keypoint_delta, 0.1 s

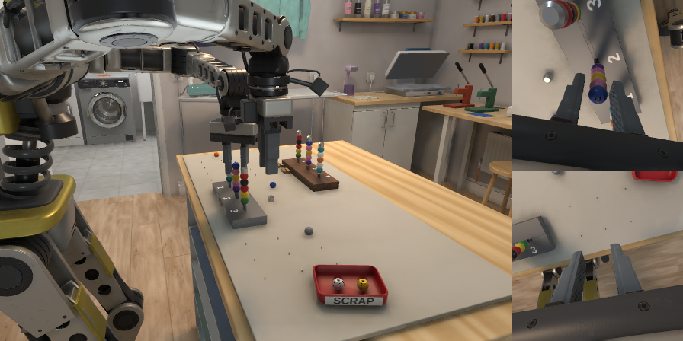R 21 197 591, 0 100 0, 25 0 -97, 30. L -50 287 821, 0 100 0, -95 0 31, 30. Base. Camera 1213, 0 33 94, 100 0 0

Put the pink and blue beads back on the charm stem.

L500500500500500500500500500 B500500500
